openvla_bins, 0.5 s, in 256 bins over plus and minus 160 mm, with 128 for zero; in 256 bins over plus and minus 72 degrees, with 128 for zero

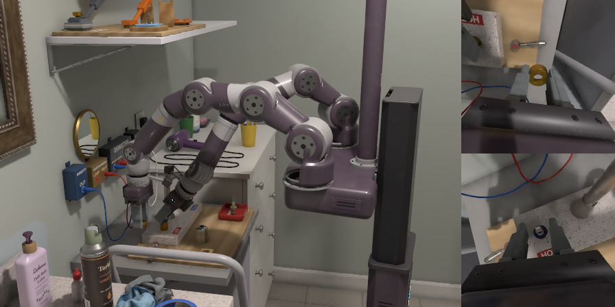R -219 201 1724, -57 65 50, 43 -28 86, 38. L -270 206 1589, 1 96 29, -28 28 -92, 31. Base. Camera 782, -1 -96 -29

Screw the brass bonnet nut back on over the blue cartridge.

138 115 120 127 128 127 111 128 128 128 128 128 128 1 128 128 128
